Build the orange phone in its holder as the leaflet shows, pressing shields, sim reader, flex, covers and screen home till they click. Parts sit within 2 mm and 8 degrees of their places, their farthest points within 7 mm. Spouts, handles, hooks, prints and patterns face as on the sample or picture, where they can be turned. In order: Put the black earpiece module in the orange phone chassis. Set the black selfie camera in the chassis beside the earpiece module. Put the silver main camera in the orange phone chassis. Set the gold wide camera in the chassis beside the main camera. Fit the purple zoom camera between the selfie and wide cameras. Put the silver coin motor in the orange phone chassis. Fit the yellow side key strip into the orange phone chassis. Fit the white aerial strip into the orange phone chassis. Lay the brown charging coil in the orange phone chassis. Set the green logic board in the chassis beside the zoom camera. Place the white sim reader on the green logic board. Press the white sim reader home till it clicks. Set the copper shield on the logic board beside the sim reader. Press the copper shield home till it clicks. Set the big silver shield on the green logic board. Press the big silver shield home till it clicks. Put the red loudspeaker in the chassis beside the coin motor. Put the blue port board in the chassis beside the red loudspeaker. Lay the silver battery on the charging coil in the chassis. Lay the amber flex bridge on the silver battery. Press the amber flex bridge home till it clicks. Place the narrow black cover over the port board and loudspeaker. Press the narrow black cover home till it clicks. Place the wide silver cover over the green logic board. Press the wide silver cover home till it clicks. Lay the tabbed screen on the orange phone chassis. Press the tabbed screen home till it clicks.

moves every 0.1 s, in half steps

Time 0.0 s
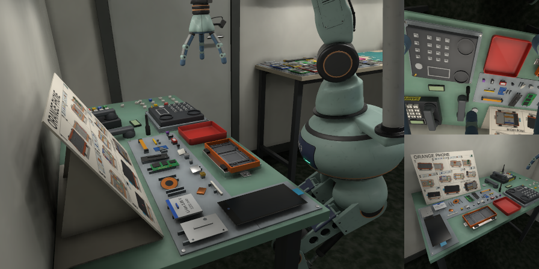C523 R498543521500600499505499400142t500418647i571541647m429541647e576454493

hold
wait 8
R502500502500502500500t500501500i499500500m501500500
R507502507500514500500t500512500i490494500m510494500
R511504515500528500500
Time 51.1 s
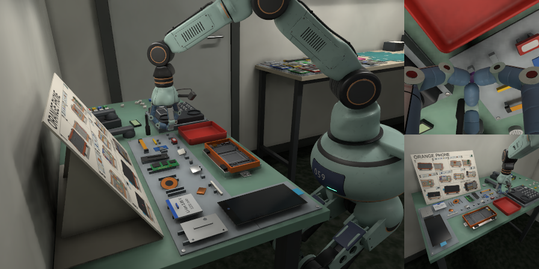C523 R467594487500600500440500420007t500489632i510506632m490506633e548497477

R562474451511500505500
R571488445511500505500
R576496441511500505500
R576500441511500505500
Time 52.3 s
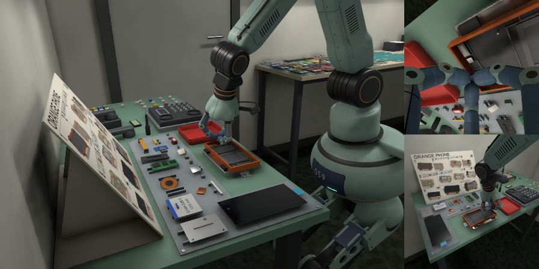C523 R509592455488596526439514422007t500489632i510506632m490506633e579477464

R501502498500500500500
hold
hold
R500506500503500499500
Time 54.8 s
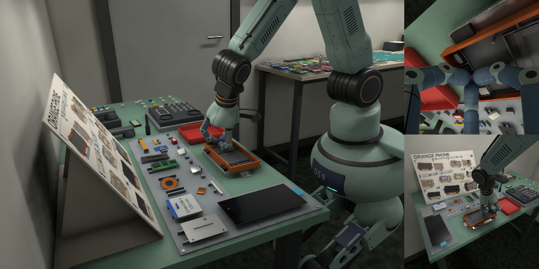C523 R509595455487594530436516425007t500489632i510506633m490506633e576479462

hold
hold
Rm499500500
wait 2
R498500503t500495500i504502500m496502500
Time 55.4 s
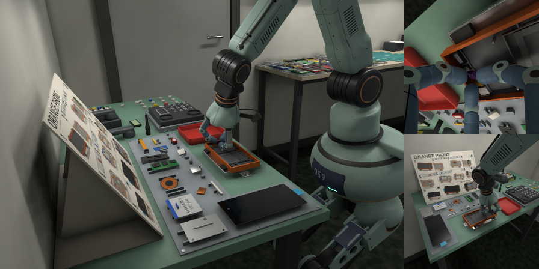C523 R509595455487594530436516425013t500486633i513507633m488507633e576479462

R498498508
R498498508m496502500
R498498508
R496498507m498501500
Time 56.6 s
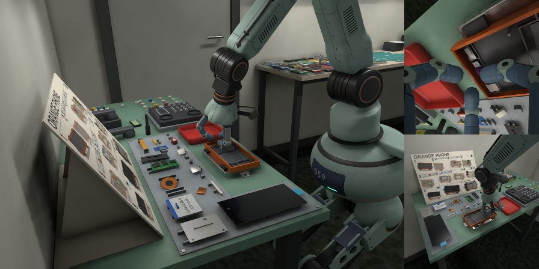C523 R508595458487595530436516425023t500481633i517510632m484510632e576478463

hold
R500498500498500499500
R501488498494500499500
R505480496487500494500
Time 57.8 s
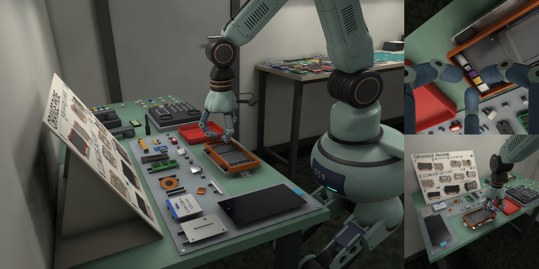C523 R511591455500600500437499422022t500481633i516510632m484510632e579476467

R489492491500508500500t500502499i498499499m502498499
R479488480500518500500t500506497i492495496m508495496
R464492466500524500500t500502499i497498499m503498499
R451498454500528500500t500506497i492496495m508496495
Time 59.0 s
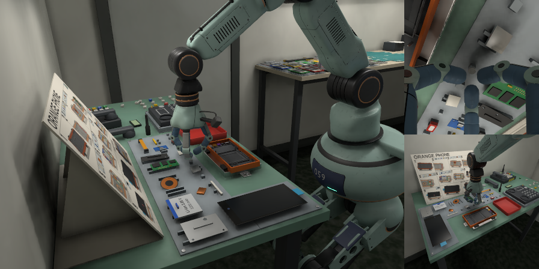C523 R489595434500600500408500461015t500484633i514508632m487508632e560489458

R502500501
hold
hold
R500504500
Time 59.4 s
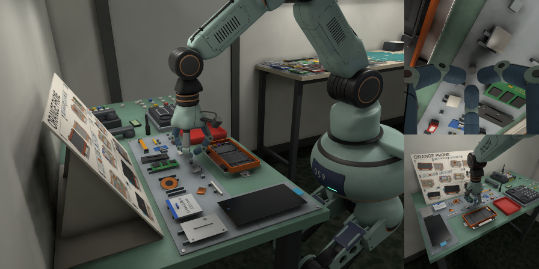C523 R489595434500600500408500461015t500484633i514508632m487508632e560489458

R500510500
R500514500
R501514498
R501512498
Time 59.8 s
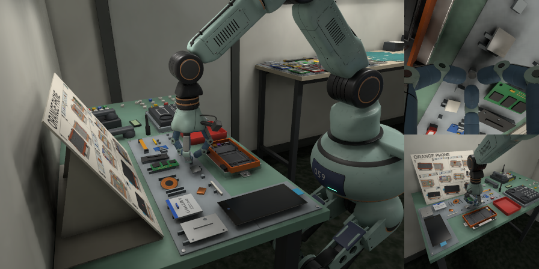C523 R489597434500600500408500461015t500484633i514508632m487508632e559490458

R498510499
hold
hold
hold
Rt500505500i496498500m504498500
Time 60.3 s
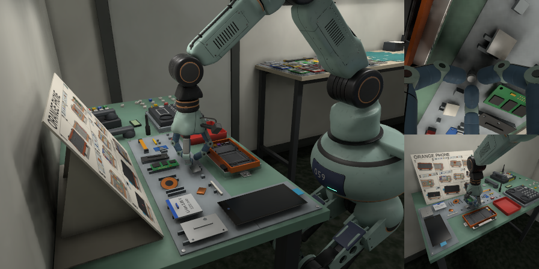C523 R489599434500600500408500461015t500485633i514508632m487508632e559490458

hold
Rt500505500i496498500m504497500
Rt500505500i496497500m504497500
Rt500505500i496497500m504497500
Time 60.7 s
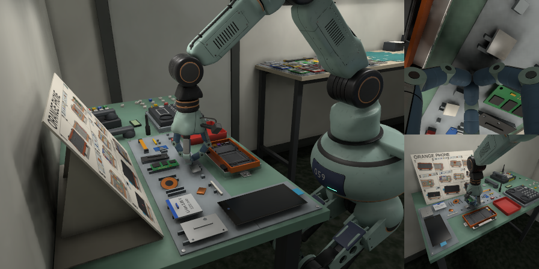C523 R489599434500600500408500461004t500491633i509505633m491505633e559490458

Rt500502500i498499500m502499500
Rt500501499i498499498m503499498
Rt500501498
R502500501
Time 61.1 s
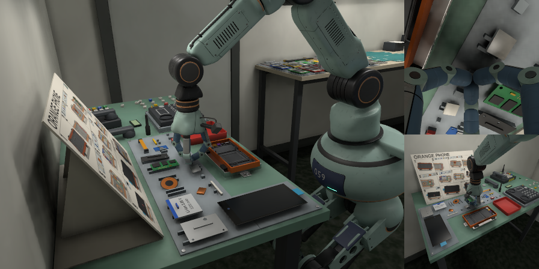C523 R489598434500600500408500461004t500491633i510505633m491505633e559490458

R503482499
R508464495498500503500
R530458485492500509500
R558464474489500514500
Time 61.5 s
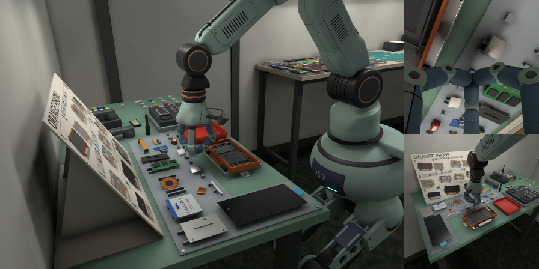C523 R493591432495600496408494461004t500491633i510506633m491505633e564486459

R575478466487500518500
R583492460486500519500
R583500460486500519500
R576502464485500517500
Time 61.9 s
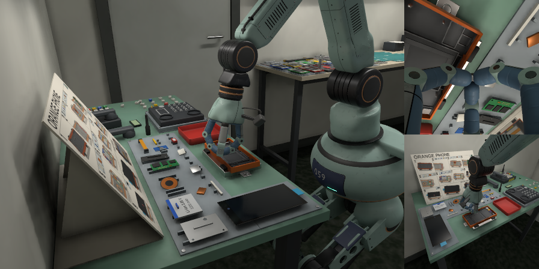C523 R511590423480597486410476463004t500491633i510506633m491505633e581476463

R557508476486500515500
R534514486489500514500
R517512492493498507500
hold
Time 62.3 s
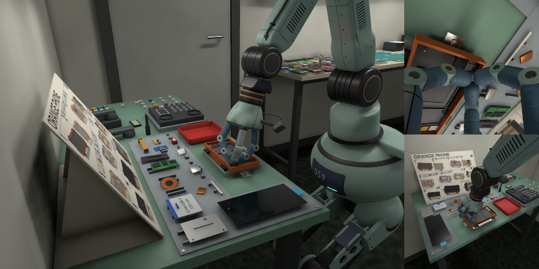C523 R517592420472594480413466464004t500491633i510506633m491505633e588473466

R500500500500500500500
hold
hold
R499502502
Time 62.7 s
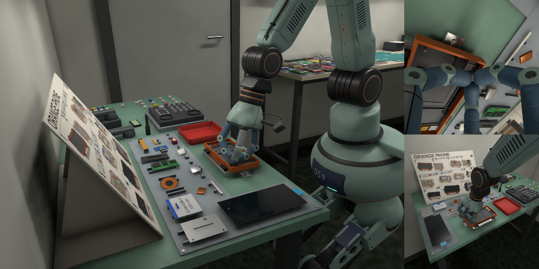C523 R517592420472594480413466464004t500491633i510506633m491505633e588473466

R497506501
R499510502
R499514502502500501500
R500514500
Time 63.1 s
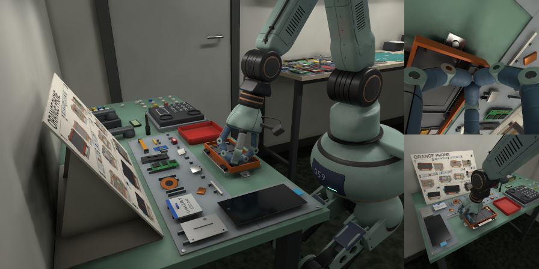C523 R517594420472594480413466464004t500491633i510506633m491505633e587474465

R501512498
hold
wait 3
R500502500
R500504500
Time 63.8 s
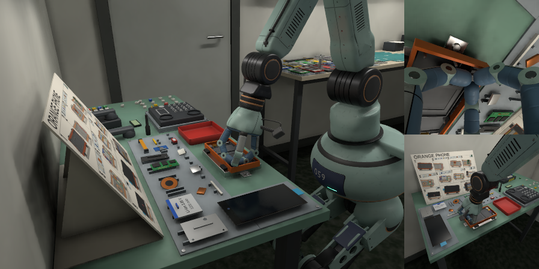C523 R517595420471594481413466464004t500491633i510506633m491505633e586474464

hold
hold
hold
Rt500500499i498500499m501499499
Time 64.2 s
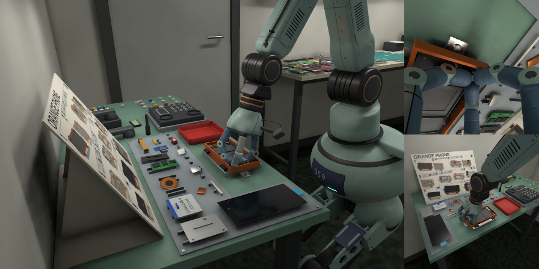C523 R517596420471594481413466464004t500491633i509506633m491505633e585474464

Rt500500501i499500500m501500500
Rt500498500i502501500m498501500
Rt500496500i504502500m496502500
Rt500495500i503501500m496502500
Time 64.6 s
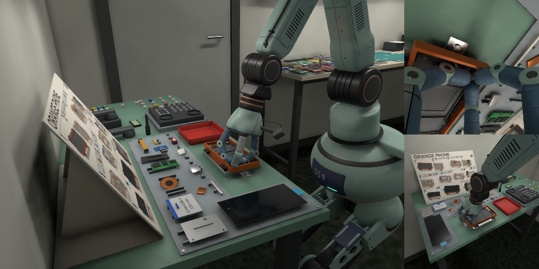C523 R517596420471594481413466464006t500490633i510506633m491505633e585474464

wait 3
Ri502500501
hold
hold
R500490500502500497500
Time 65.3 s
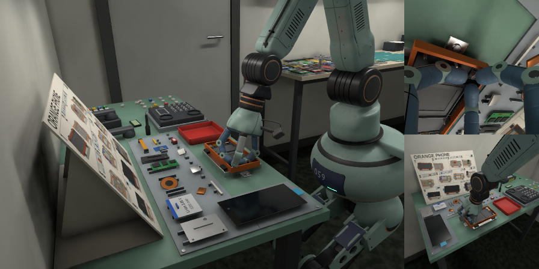C523 R517596420471594481413466464012t500486633i512507633m487507633e585474464

R498480499504500493500
R498480496508500486500i501501500
R498484496514500481500i500500499
R497490493516500477500i499500499m500500499
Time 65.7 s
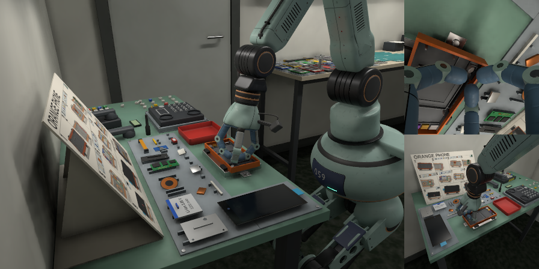C523 R517592420481597487410477462013t500486633i513507633m487507633e585475463

R498496492516500477500
R499500490516500477500
R498500492515500479500
R498500496508500486500
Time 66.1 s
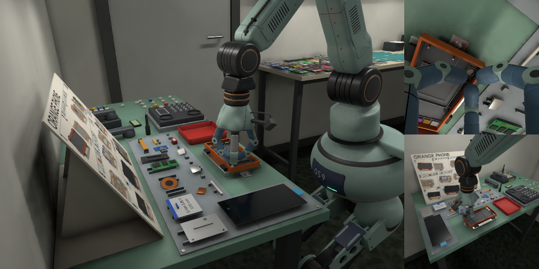C523 R517591418498600499408498461013t500486633i512507632m488507632e577479458

hold
R502500501
hold
R498500499499498502500t500494499i505503500m495503500
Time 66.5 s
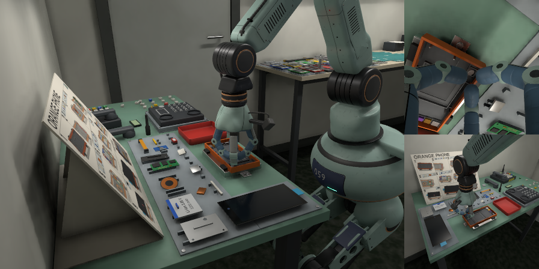C523 R517591418500600500408500461013t500486633i512507632m488507632e577479458

R494500499495490509500t500488499i510506500m490506500
R492500498491482515500
R489502498489476519500
R486504496487476520500
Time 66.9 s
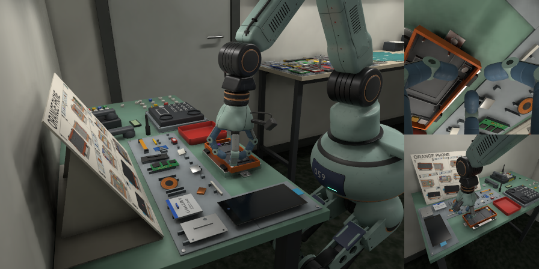C523 R515591417491599493414489450034t500474632i522513632m478512632e579478460

R490508496489478519500
R498510499491482515500
R500506500495488511500
R500502500
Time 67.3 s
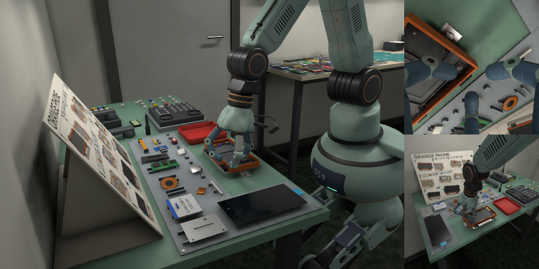C523 R514593417481597485423476441036t500473632i522513633m478513632e582476462

R500502500500500500500
hold
hold
R500504500
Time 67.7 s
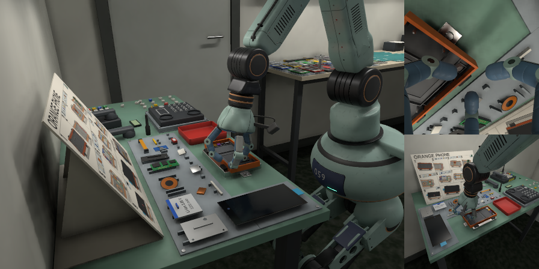C523 R513593417481597485424475440036t500473632i522513633m478513632e581476462

R500508500
R500510500
R500508500
R498504499
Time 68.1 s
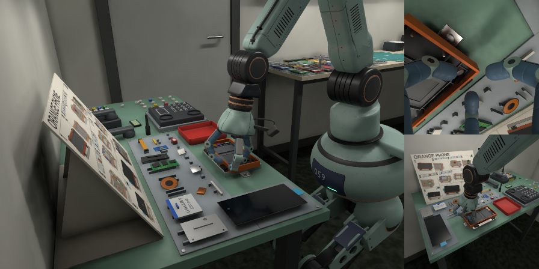C523 R513595417481597485424476440036t500473632i522513633m478513632e580477461

R495500497
R495500497
R495500497
hold
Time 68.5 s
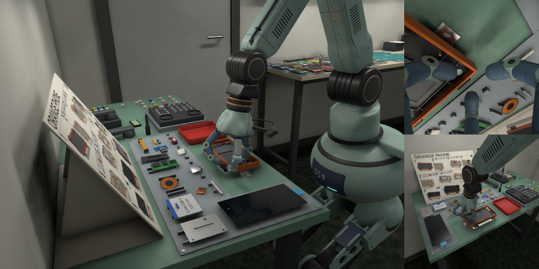C523 R513595416481597485424476440036t500473632i522513633m478513632e580477460

hold
hold
R500492500
R502484501501500498500
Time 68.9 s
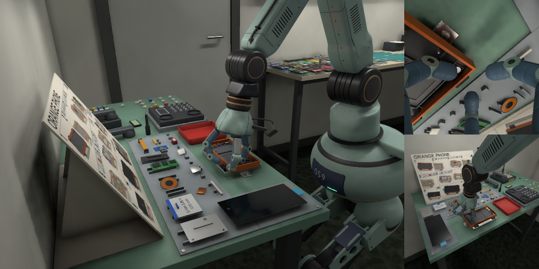C523 R512594416481597485424476440036t500473632i522513633m478513632e580477461

R508482502507500488500
R514484504515500479500
R519490507519500476500
R520496510519500476500
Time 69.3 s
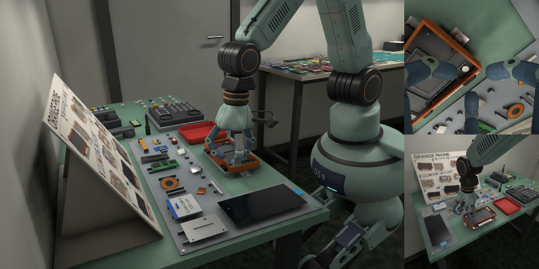C523 R516591418495600496421494439036t500474632i522513633m478513632e579478459

R515500507512500484500
hold
hold
hold
R487494511501502498500t500506500i495497500m505497500
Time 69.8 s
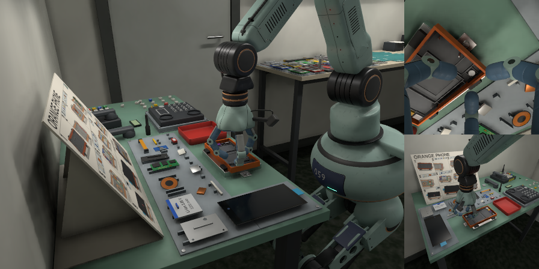C523 R518591418500600499421500438036t500474632i522513633m478513632e577479458

R471488524502506497500i491495500m509495500
R452490541502508497500t500505500i496497500m504498500
R438496556502508497500t500503500i495497500m504497500
R429500562502508497500m503498500
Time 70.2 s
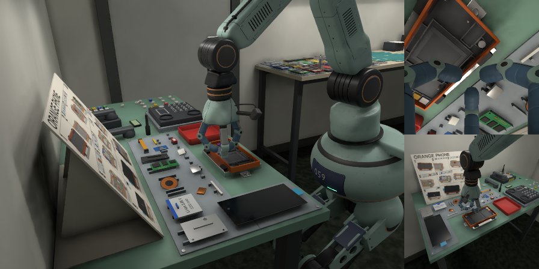C523 R508589427503600500418503443022t500480632i516509633m484509633e573481459

R423502565504508498500t500503500
R424502564504508498500t500504500
R424500566502508497500t500501499i497498498m503499498
R425500565502508497500t500505497i491495495m508495495
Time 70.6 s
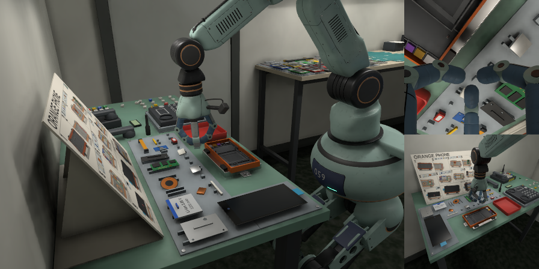C523 R491589441506600501415506448015t500483632i513507632m487508632e562487461

R424502566504508498500t500502499i497498498m503498498
R424502564504508498500t500500502i503502502m497501502
R425502565504508498500t500499502
R425502565504508498500
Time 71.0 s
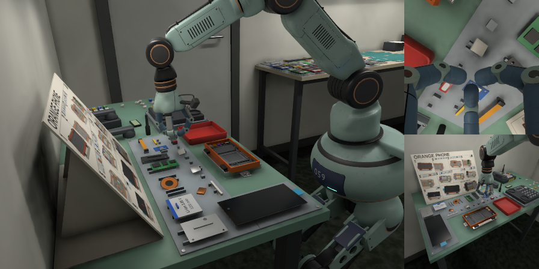C523 R475589456509600503412510453013t500485632i512507632m488507632e550497465

R425502565504508498500m499501501
R430512560504508498500
R438522551504506498500
R462532531503506499500
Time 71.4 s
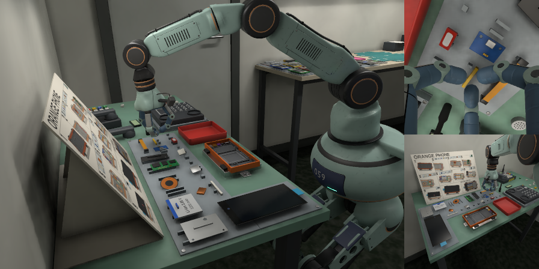C523 R461591468512599504410513458015t500485632i513508633m487507633e537512470

R484536514503504499500
R496522502
R498508499500500500500
hold
